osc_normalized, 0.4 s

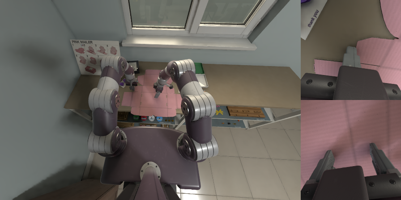R 501 -24 17, 0 20 -98, 100 0 0, 80. L 536 185 13, 1 0 -100, 0 -100 0, 0. Base. Camera 6 5 757, 49 2 -87, 5 -100 0

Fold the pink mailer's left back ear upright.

[0.002, 0.002, -0.001, 0.000, 0.000, 0.000, -0.70, 0.001, -0.011, 0.096, 0.000, 0.000, 0.000, 1.00, 0.000, 0.000, 0.000]
